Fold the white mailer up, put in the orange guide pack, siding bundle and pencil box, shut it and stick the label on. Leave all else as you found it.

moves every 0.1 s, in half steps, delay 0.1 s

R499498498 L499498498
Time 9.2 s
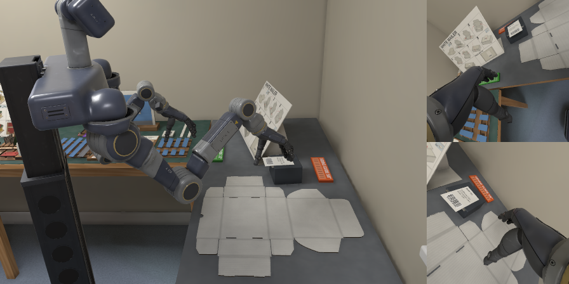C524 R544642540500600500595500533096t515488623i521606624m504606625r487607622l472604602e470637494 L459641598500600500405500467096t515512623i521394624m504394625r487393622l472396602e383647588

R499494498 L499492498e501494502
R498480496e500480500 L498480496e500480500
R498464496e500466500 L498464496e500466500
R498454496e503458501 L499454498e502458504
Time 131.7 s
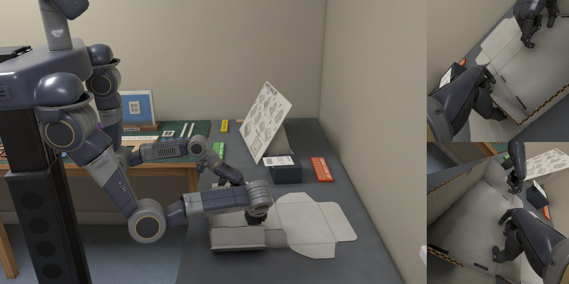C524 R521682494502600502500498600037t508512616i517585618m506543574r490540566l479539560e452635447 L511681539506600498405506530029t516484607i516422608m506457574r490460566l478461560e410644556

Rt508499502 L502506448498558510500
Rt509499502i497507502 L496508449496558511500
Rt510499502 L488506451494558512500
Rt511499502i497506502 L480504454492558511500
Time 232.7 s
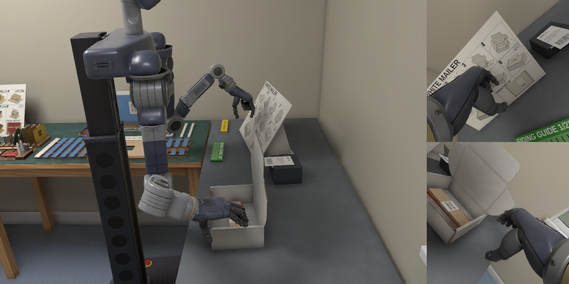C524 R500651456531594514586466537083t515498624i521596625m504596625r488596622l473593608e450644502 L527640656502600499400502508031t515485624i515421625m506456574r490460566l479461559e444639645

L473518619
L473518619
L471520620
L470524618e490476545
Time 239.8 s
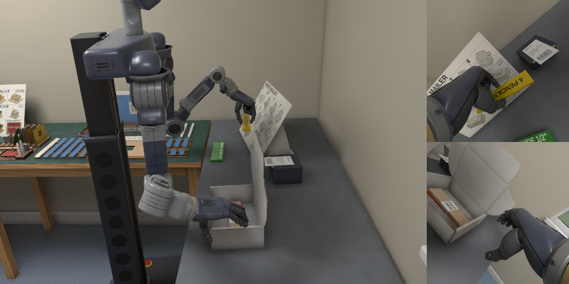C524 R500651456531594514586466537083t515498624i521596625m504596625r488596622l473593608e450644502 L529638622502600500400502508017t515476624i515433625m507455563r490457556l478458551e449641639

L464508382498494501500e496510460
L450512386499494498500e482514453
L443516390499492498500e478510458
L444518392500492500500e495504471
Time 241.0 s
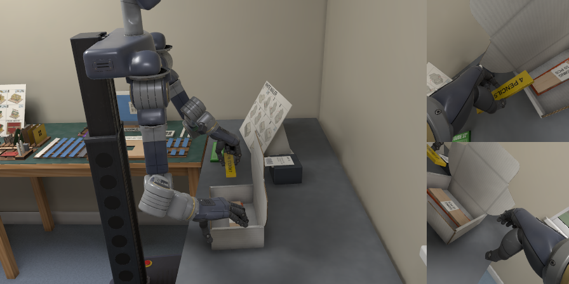C524 R500651456531594514586466537083t515498624i521596625m504596625r488596622l473593608e450644502 L507649543502600500400502498017t515476624i515433625m507455563r490457556l478458551e478635612

L503508377e548452402
L511508378e531450401
L512514381
L510546404
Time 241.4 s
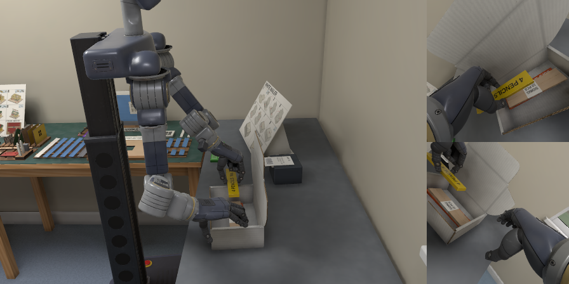C524 R500651456531594514586466537083t515498624i521596625m504596625r488596622l473593608e450644502 L510652516502600500400502498017t515476624i515433625m507455563r490457556l478458551e485624591

L506578433
L502584466
L499574489
L500558500
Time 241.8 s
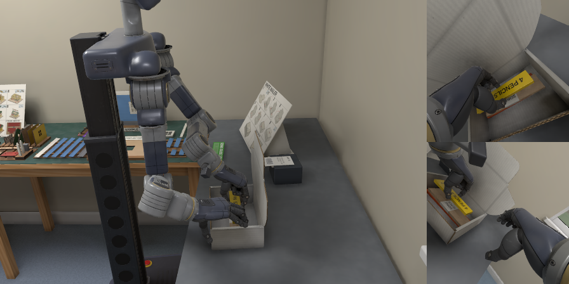C524 R500651456531594514586466537083t515498624i521596625m504596625r488596622l473593608e450644502 L511668506502600500400502498017t515476624i515433625m507455563r490457556l478458551e482624585

L498538501500500500500t501487497i501512497
L498520501t500496499i500504499
L499506503t500501500i500499500
Lt500502500i501498500
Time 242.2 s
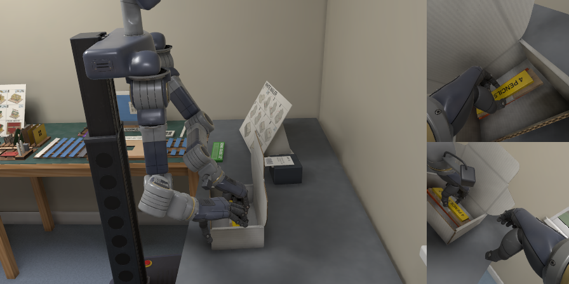C524 R500651456531594514586466537083t515498624i521596625m504596625r488596622l473593608e450644502 L511674506502600500400502498019t515477624i515432625m507455563r490457556l478458551e480625585

Lt500503500i500497500
Lt500504500i500496500
Lt500504500i500495500m500501505r500502504l501502502
Li500496500m500501506l501503503
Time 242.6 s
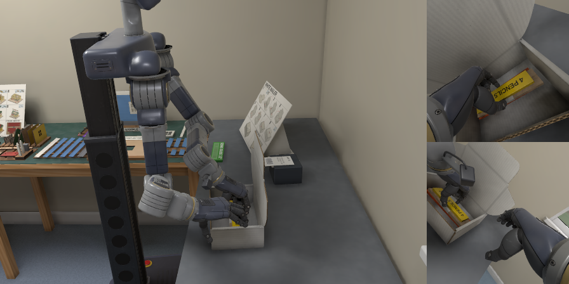C524 R500651456531594514586466537083t515498624i521596625m504596625r488596622l473593608e450644502 L511674506501600500400501498025t515481624i515427625m507456564r490458557l478459551e480625585

Lm500500506r500502507l500501504
Lm500500506r500500504l500501503
Lm499500505r500500504
Ll500500502
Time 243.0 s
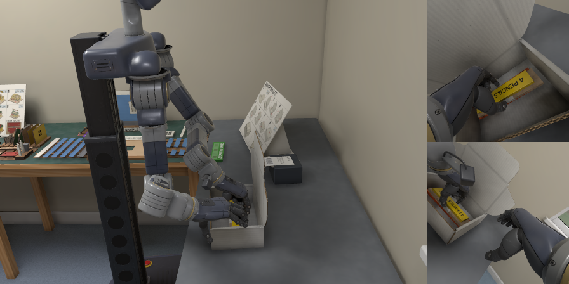C524 R500651456531594514586466537083t515498624i521596625m504596625r488596622l473593608e450644502 L511674506501600500400501498027t515482624i515425625m506456572r490459563l478461556e480625585

Lm500500502r500500502l501500502
Lr500500502
Ll501500502
Lr500501501
hold
L499498503l500500501
hold
L497498504
hold
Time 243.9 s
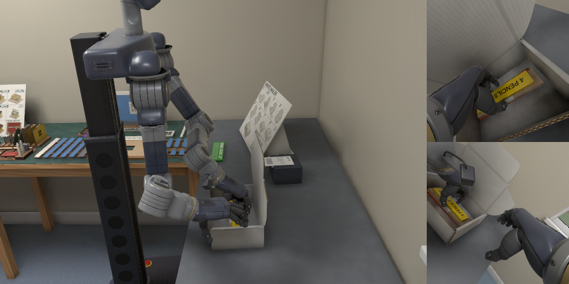C524 R500651456531594514586466537083t515498624i521596625m504596625r488596622l473593608e450644502 L511674506501600500400501498027t515483624i515424625m506456574r490460566l479461560e480625585

hold
hold
L499470503
L499436503e518484496
L496408511
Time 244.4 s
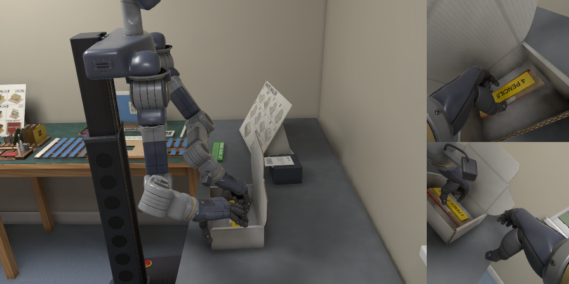C524 R500651456531594514586466537083t515498624i521596625m504596625r488596622l473593608e450644502 L511667507501600500400501498027t515483624i515424625m506456574r490460566l479461560e482623585

L491398528
L481422567
L474456603
L476478622e492544590
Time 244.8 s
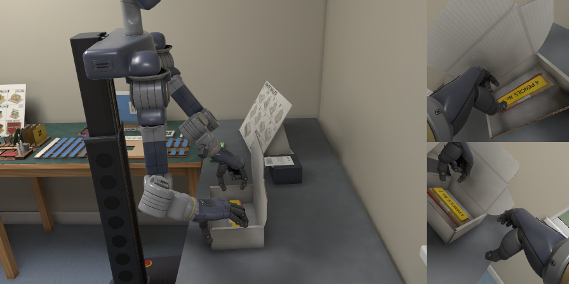C524 R500651456531594514586466537083t515498624i521596625m504596625r488596622l473593608e450644502 L507650520502600500400502498027t515483624i515424625m506456574r490460566l479461560e484626594

L485486627
L492488628
L496486626
L503486627e437534592
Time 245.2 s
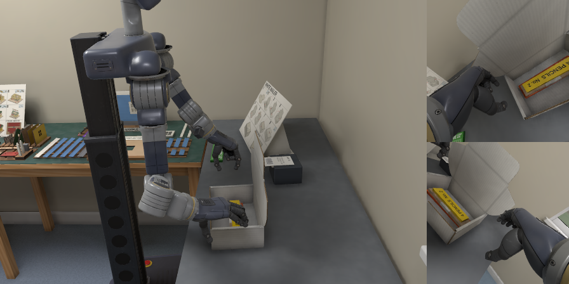C524 R500651456531594514586466537083t515498624i521596625m504596625r488596622l473593608e450644502 L506647547502600499400502498027t515483624i515424625m506456574r490460566l479461560e476636615

L511488625t500504500i500495500e423530585
L518488622t500512500i500487500e396532561
L522490611t500514500i500486500e375532522
L519492586
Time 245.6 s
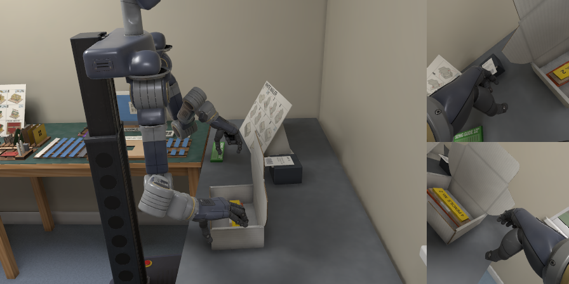C524 R500651456531594514586466537083t515498624i521596625m504596625r488596622l473593608e450644502 L509644574501600499400501498043t515493624i515413625m506456574r490460566l479461560e454643627

L513494560
L508496531
hold
hold
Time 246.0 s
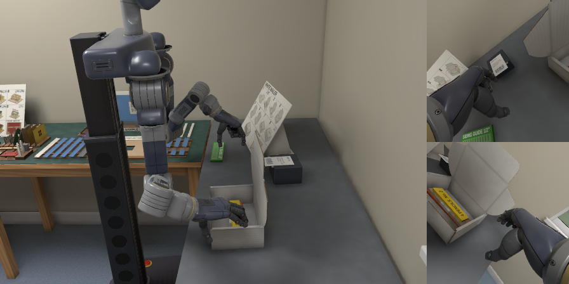C524 R500651456531594514586466537083t515498624i521596625m504596625r488596622l473593608e450644502 L511643582501600500400501498050t515497624i515409625m506456574r490460566l479461560e445644625

hold
hold
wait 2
L496502502
hold
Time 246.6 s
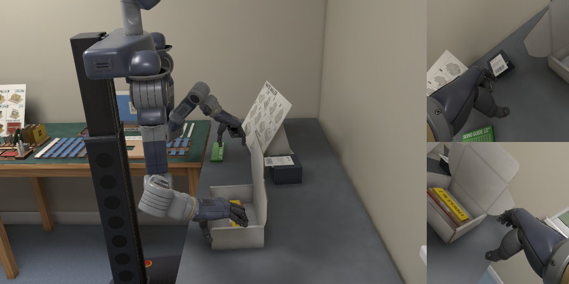C524 R500651456531594514586466537083t515498624i521596625m504596625r488596622l473593608e450644502 L511644582502600500400502498050t515498624i515409625m506456574r490460566l479461560e444644625

hold
L498498501
hold
Li500499500m500500501
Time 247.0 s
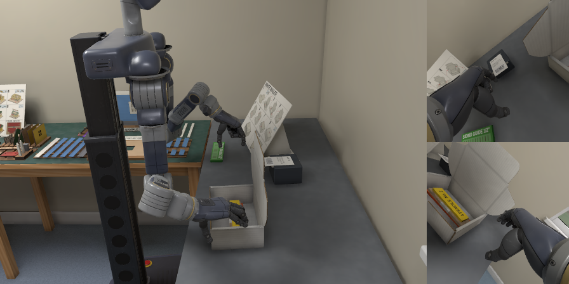C524 R500651456531594514586466537083t515498624i521596625m504596625r488596622l473593608e450644502 L511644582502600500400502498050t515498624i515409625m506456574r490460566l479461560e444644625

Lt500503500i502495500m499499511
Lt500509500i505490500m498491531
Lt500512499i506491500m499463546
Lt500511499i506491499m501441536
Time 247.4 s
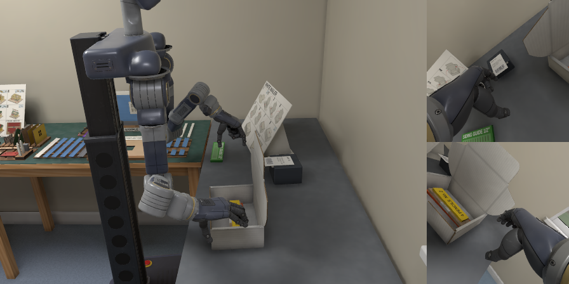C524 R500651456531594514586466537083t515498624i521596625m504596625r488596622l473593608e450644502 L511644582502600500400502498062t515504624i519401625m505452599r490460566l479461560e445644625

Lm502456516
Li502497499m502473501
hold
hold
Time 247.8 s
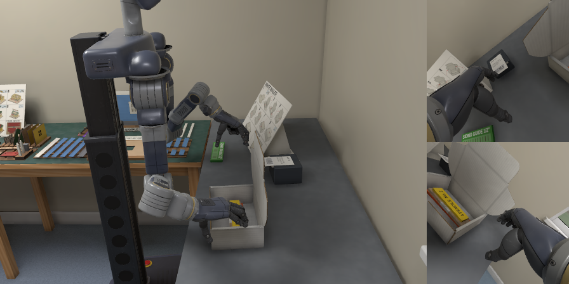C524 R500651456531594514586466537083t515498624i521596625m504596625r488596622l473593608e450644502 L511644582502600500400502498096t515512623i523396625m506397625r490460566l479461560e445644625

hold
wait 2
Rt500498500i501503500m500501500r500496500l499503499
Rt500495500i502506500m501504500r500475495l500489503
Rt500492499i502508499m501508500r501452476l504461496
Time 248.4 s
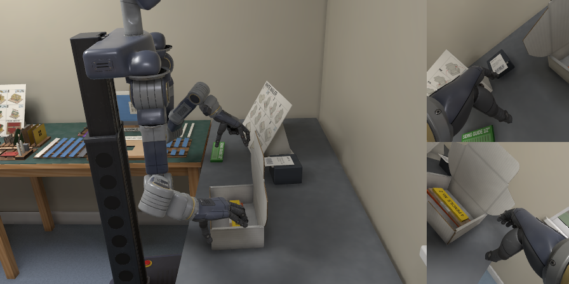C524 R500651456531594514586466537089t515495624i522600625m504598625r488587621l473592608e450644502 L511644582502600500400502498096t515512623i523397625m507394625r490460566l479461560e445644625

Rt500493499i502506499m502508500r502452452l507445471
Rm501506500r502475455l504463452
Rr501494473l502487462
Rl500501482
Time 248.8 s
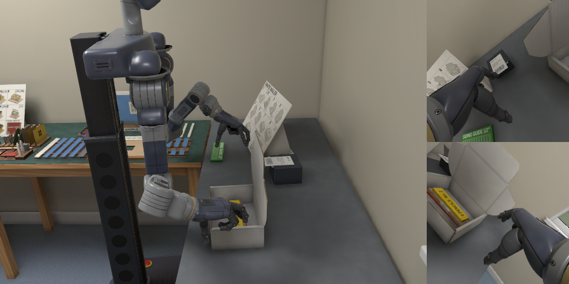C524 R500651456531594514586466537096t515488623i524606624m506606625r490541570l479538566e450644502 L511644582502600500400502498096t515512623i523397625m507394625r490460566l479461560e445644625

Rr500499497l501500496
Rr500500498l500500498
hold
Rl500501498
Rl500501499
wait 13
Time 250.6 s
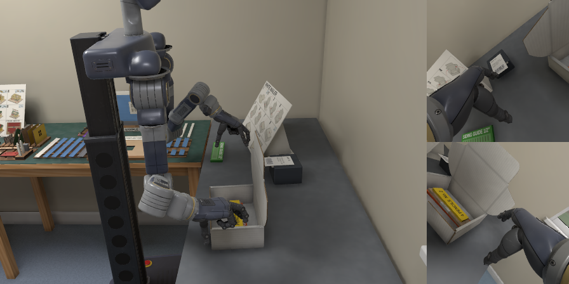C524 R500651456531594514586466537096t515488623i524606624m506606625r490540566l478539560e450644502 L511644582502600500400502498096t515512623i523396625m507394625r490460566l479461560e445644625

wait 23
B499499500
B493495500
B484488500
B473479500
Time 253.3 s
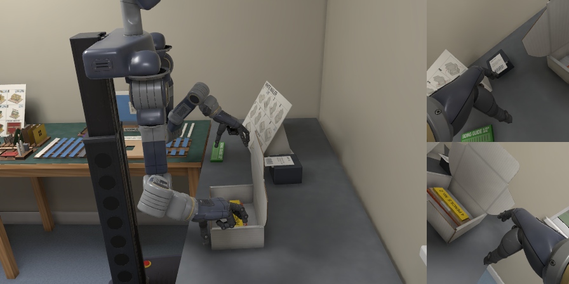C524 R498650454531594514586467537096t515488623i524606624m506606625r490540566l478539560e447644499 L509644580501600500400501498096t515512623i523396625m507394625r490460566l479461560e441644622

B464472500
B457467500
B454464500
B452463500
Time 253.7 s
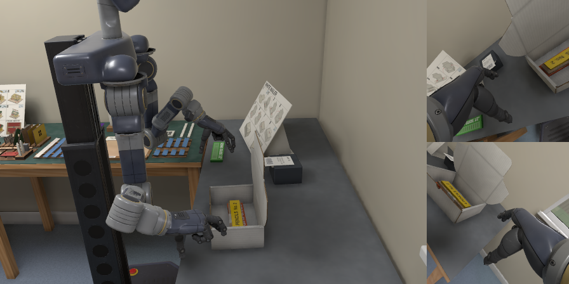C524 R480650438531594514586466537096t515488623i524606624m506606625r490540566l478539560e430644484 L491643563502600500400502498096t515512623i523396625m507394625r490460566l479461560e424644606

B454465500
B458468500
B464472500
B472478500
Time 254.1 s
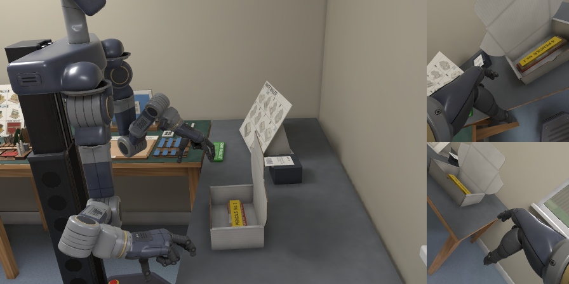C524 R464651423531594514586466537096t515488623i524606624m506606625r490540566l478539560e416644471 L475644549502600500400502498096t515512623i523396625m507394625r490460566l479461560e411644594

B482486500
B492494500
hold
hold
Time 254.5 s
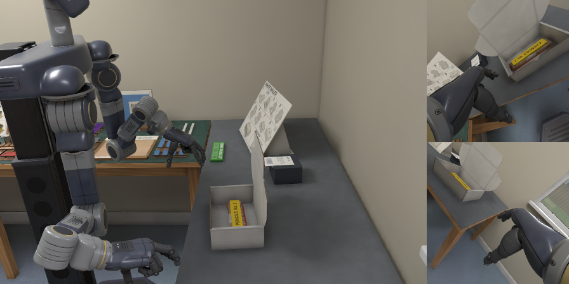C524 R458650417531594514586466537096t515488623i524606624m506606625r490540566l478539560e408644464 L469643543502600500400502498096t515512623i523396625m507394625r490460566l479461560e402644586

hold
hold
hold
hold
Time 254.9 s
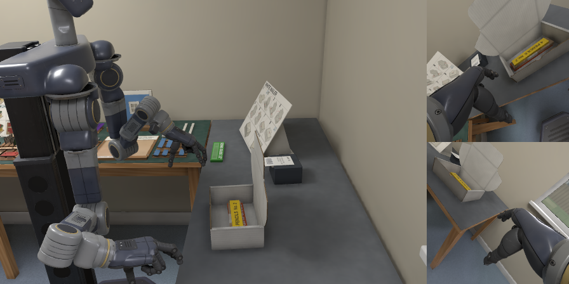C524 R459651418531594514586466537096t515488623i524606624m506606625r490540566l478539560e408644464 L469644543502600500400502498096t515512623i523396625m507394625r490460566l479461560e403644586

hold
L499500503
hold
hold
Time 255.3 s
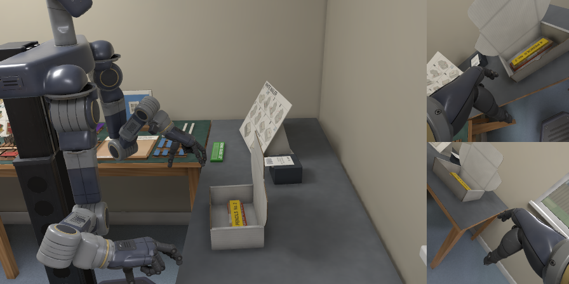C524 R459651418531594514586466537096t515488623i524606624m506606625r490540566l478539560e408644463 L469644543502600500400502498096t515512623i523396625m507394625r490460566l479461560e403644586

hold
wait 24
R520496508507500506500t500504501i500497501m500498500 L519502489t500495501i500502500m500502500
R544492519514502511500t500514501i500487501m500490500 L544504472t500494501i500505500m500506500
R571488528519502517500t500516501i500485501m500488500 L571504459t500495501i500503500
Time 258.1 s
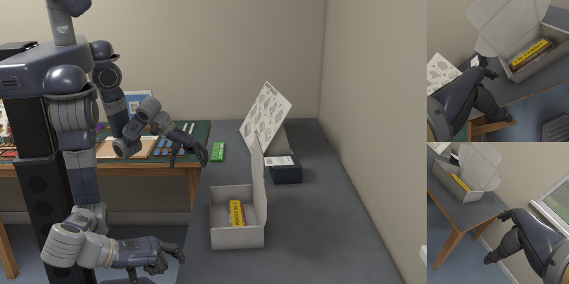C524 R463650420527594519588468535092t515494624i524600626m506603625r490540566l478539560e409644462 L474644540502600500400502498094t515508624i523401626m507397625r490460566l479461560e413642590

R587486534526502521500t500512500i500489500m500488500 L586504448t500493502i500498500m500502501
R594486535529504524500t500512500i500489500m500488500 L593504440t500499500i501495498m500501500
R595486537529504524500t500507500i500489500m500488500 L592506438t500501500i501495498m500501500
R596486539531504523500t500507500i500490500m500488500 L586518444i500500499
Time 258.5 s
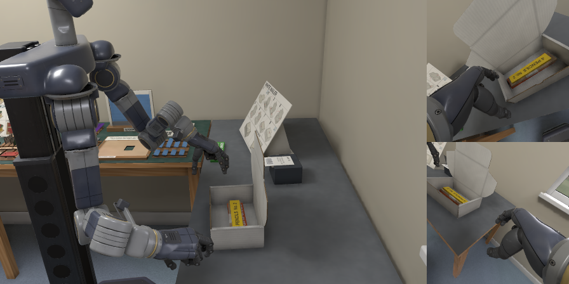C524 R483647428510592538594478528059t515510624i524583626m506586625r490540566l478539560e414641453 L495646528501600501400501498090t515505624i524399625m507400625r490460566l479461560e437634588

R597486540532504525500t500505500i500495500m500495500 L575534453i500501500
R597486540530504526500m500496500 L552556469
R597486540529504524500i500498500 L529574482e495504498
R597488540528504522500t501513499i499492499m500492499r500500498l500500498 L514582491
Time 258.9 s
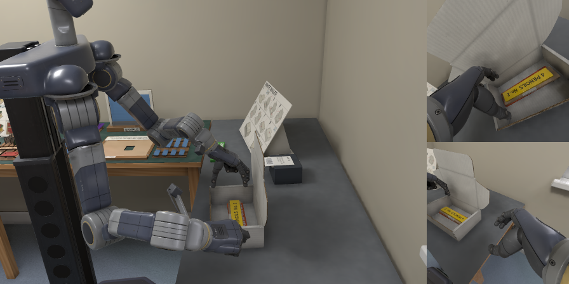C524 R504644437494581558597492522048t515515624i524578626m506579625r490540566l478539560e427635443 L507657519501600500400501498091t515506624i524400625m507400625r490460566l479461560e443631584

R594492544526504518500t500505500i500497500m500498500r500500499l500500499e562464473 L507582497
R588506551517504512500t500498500i500503500m500501500r500500501l501500500 L503582496
R579520555509502505500r500500501 L503578496
R556522566 L502560499
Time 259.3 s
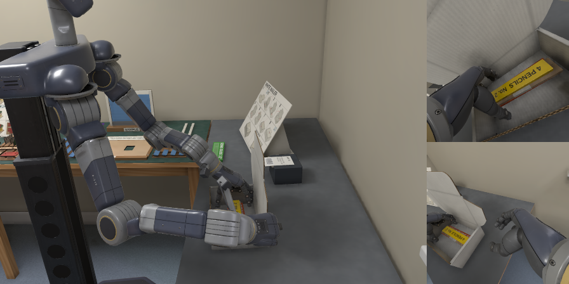C524 R524645449486571569598500520045t515518624i523577625m506577625r490540566l479539559e439629440 L509675518501600500400501498091t515506624i524400625m507400625r490460566l479461560e439633583

R529518570500502500500 L498540501
R509512562 L496526502
R499506545 L496520502
R497502521 L496518502t500499500
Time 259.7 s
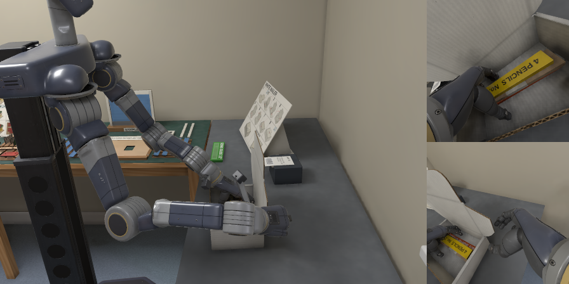C524 R528648462486571569598500519047t515516624i523578625m506578625r490540566l479539559e440631446 L510680518502600500400502498092t515507624i524400625m506401625r490460566l479461560e437634583

R499500507
hold
Lt501497501
Lm501498501
Lt501496501
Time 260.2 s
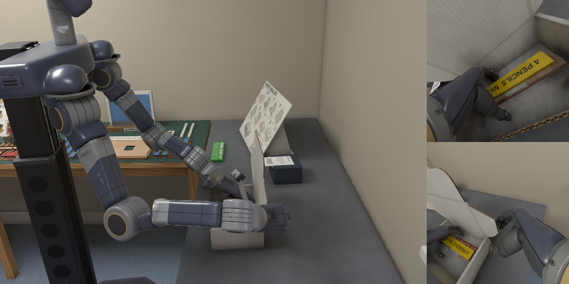C524 R528648463487571569598500519047t515516624i523578625m506578625r490540566l479539559e439632446 L510681518502600500400502498092t514508624i524400625m506402625r490460566l479461560e438634583

R500498500 Lt501496501
R502498499 Lt501495501m501497502
hold
hold
Lt502495501
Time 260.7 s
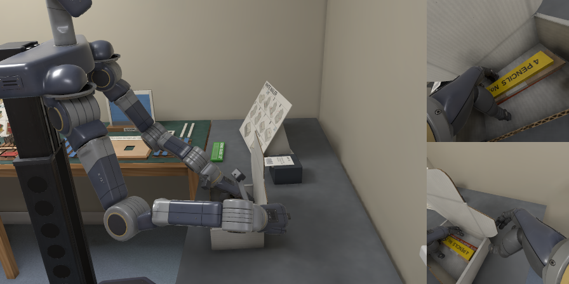C524 R528648462487571569598500519047t515516624i523578625m506578625r490540566l479539559e440632446 L510680518503600500400503498092t514507624i524400625m506401626r490460566l479461560e437634583

hold
R489500501500502500500 Lt502494502
R470502497500504500500 Lm501497501
R453502500500510500500 Lm502496500
R444500509500520500500 Lt502493501
